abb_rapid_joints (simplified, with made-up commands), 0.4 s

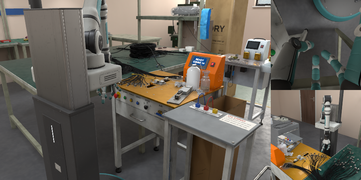R joints -36 35 139 -2 6 -71, 318 186 759, 0 0 -100, -32 95 0, 26, tips 0 -21 146, 113 -36 129, 13 17 146, -13 17 146, -112 -36 129. Torso joints 674. Base. Camera -571 -832 1277, 71 62 -33, 66 -75 -1
MoveAbsJ [-35.8,34.8,138.9,-1.6,6.0,-71.2], v10, fine, tool0;
g_MoveTo 26.3;
Set_thumb [0.0,-20.9,146.5];
Set_index [112.5,-36.5,129.2];
Set_middle [12.6,17.4,146.4];
Set_ring [-12.5,17.0,146.4];
Set_little [-112.5,-36.5,129.4];
Set_torso [674.4];
Set_base [0.0,0.0,0.0];

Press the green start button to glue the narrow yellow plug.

MoveAbsJ [-33.6,46.7,132.4,-2.5,0.6,-71.8], v200, fine, tool0;
g_MoveTo 26.5;
Set_thumb [0.0,-21.0,146.5];
Set_index [112.3,-36.8,129.3];
Set_middle [12.6,17.6,146.3];
Set_ring [-12.6,17.1,146.4];
Set_little [-112.8,-36.5,129.1];
